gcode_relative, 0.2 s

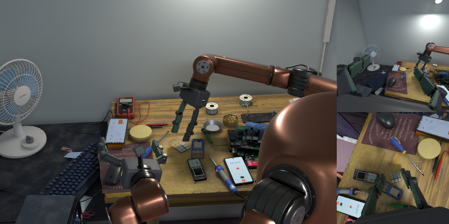R 687 -162 82, 8 40 -91, 98 -20 0, 55. L 532 236 347, 84 -53 -7, -53 -81 -27, 138. Camera -336 994 1230, 56 -60 -57, -74 -67 -2

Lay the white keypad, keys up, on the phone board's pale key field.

T1 G91 G1 X-0.9 Y-1.6 Z-16.2
